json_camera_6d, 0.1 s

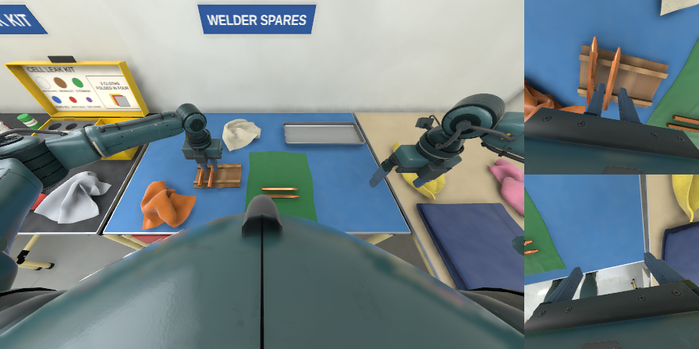R 362 21 471, 0 58 81, 100 1 0, 110. L -184 -24 624, 0 58 81, 100 -1 1, 25. Base. Head 0 54. Camera 1349, 0 -58 -81
{"right": {"position": [0.362, 0.021, 0.471], "rotation": [0.008, -0.813, 0.583, 1.000, 0.007, -0.004], "gripper": 0.110}, "left": {"position": [-0.184, -0.024, 0.624], "rotation": [-0.013, -0.813, 0.582, 1.000, -0.012, 0.007], "gripper": 0.025}, "base": [0.000, 0.000, 0.000], "head": [0.000, 0.948]}

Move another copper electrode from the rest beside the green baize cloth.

{"right": {"position": [0.362, 0.021, 0.472], "rotation": [0.008, -0.812, 0.583, 1.000, 0.007, -0.004], "gripper": 0.110}, "left": {"position": [-0.184, -0.013, 0.639], "rotation": [-0.020, -0.814, 0.580, 1.000, -0.018, 0.008], "gripper": 0.025}, "base": [0.000, 0.000, 0.000], "head": [0.000, 0.948]}
